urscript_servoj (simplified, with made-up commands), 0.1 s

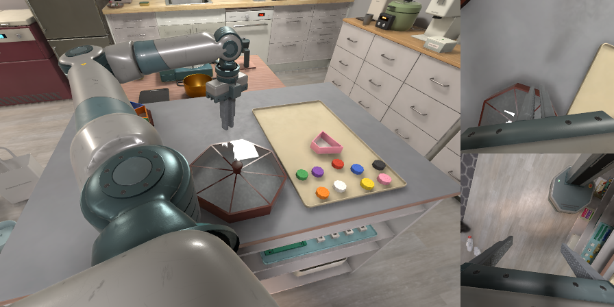R joints -13 124 28 118 -55 85 -141, 438 -394 294, 0 0 -100, 0 100 0, 128. L joints 92 100 -86 116 92 -95 -60, 362 604 97, 0 0 -100, 97 23 0, 12. Torso joints 646. Base. Head 62 44. Camera 91 73 537, 34 63 -70, 88 -47 0
right: servoj([-0.2272, 2.1725, 0.4964, 2.0522, -0.9560, 1.4788, -2.4687])
right: rq_move(0)
left: servoj([1.5987, 1.7387, -1.4979, 2.0264, 1.6087, -1.6666, -1.0466])
left: rq_move(230)
set_torso([0.646])
set_base([0.000, 0.000, 0.0000])
set_head([1.0832, 0.7696])

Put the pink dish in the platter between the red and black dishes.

right: servoj([-0.2261, 2.1718, 0.4966, 2.0518, -0.9550, 1.4799, -2.4691])
left: servoj([1.5770, 1.5426, -1.4825, 1.9519, 1.6060, -1.6540, -1.0034])
set_base([0.000, 0.000, 0.0001])
